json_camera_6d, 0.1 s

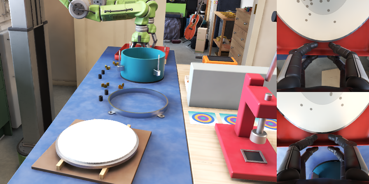R 9 -178 1506, -4 92 40, 98 10 -15, 28, tips 18 -22 147, 18 22 147, -18 21 147, -18 -22 146. L 57 -281 1754, -4 92 40, -98 -11 14, 27, tips 18 22 146, 18 -21 146, -18 -21 146, -18 21 146. Base. Camera 459, 4 -92 -40
{"right": {"position": [0.009, -0.178, 1.506], "rotation": [0.176, -0.387, 0.905, 0.984, 0.103, -0.148], "gripper": 0.028, "thumb": [0.018, -0.022, 0.147], "index": [0.018, 0.022, 0.147], "middle": [-0.018, 0.021, 0.147], "ring": [-0.018, -0.022, 0.146]}, "left": {"position": [0.057, -0.281, 1.754], "rotation": [-0.175, 0.383, -0.907, -0.984, -0.109, 0.144], "gripper": 0.027, "thumb": [0.018, 0.022, 0.146], "index": [0.018, -0.021, 0.146], "middle": [-0.018, -0.021, 0.146], "ring": [-0.018, 0.021, 0.146]}, "base": [0.000, 0.000, 0.000]}

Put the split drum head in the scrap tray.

{"right": {"position": [0.010, -0.197, 1.498], "rotation": [0.168, -0.388, 0.906, 0.985, 0.101, -0.139], "gripper": 0.028, "thumb": [0.018, -0.022, 0.147], "index": [0.018, 0.023, 0.147], "middle": [-0.018, 0.021, 0.147], "ring": [-0.018, -0.022, 0.146]}, "left": {"position": [0.058, -0.286, 1.753], "rotation": [-0.176, 0.385, -0.906, -0.983, -0.109, 0.144], "gripper": 0.029, "thumb": [0.019, 0.023, 0.146], "index": [0.018, -0.022, 0.146], "middle": [-0.018, -0.022, 0.146], "ring": [-0.018, 0.022, 0.146]}, "base": [0.000, 0.000, 0.000]}
